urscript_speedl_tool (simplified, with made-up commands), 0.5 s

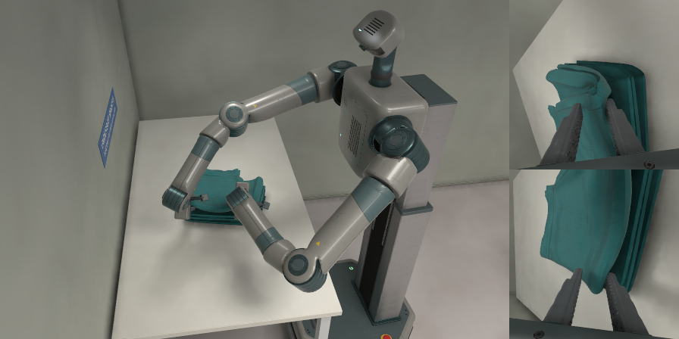R -247 1110 1266, 5 68 73, -5 73 -68, 36. L -43 1110 1262, 5 68 73, -5 73 -68, 36. Base. Camera 2007, 0 60 80, 100 1 0

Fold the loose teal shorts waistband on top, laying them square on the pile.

right: speedl(in_tool([0.000, 0.001, -0.050, 0.00, 0.00, 0.00]), a=5)
right: rq_move(183)
left: speedl(in_tool([0.000, 0.001, -0.049, 0.00, 0.00, 0.00]), a=5)
left: rq_move(183)
set_base([0.000, 0.000, 0.000])
